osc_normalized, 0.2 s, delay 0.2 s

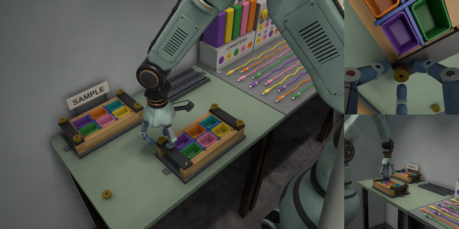R 398 198 861, 0 0 -100, -50 87 0, 43, tips 0 -30 146, 26 15 146, -26 15 146. Base. Camera -93 534 1496, 59 -46 -67, -65 -76 -5

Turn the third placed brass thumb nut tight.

[0.000, 0.000, 0.000, -0.001, 0.000, 0.664, 0.57, 0.000, 0.018, 0.000, -0.012, -0.007, 0.000, 0.015, -0.014, 0.000, 0.000, 0.000, 0.000]
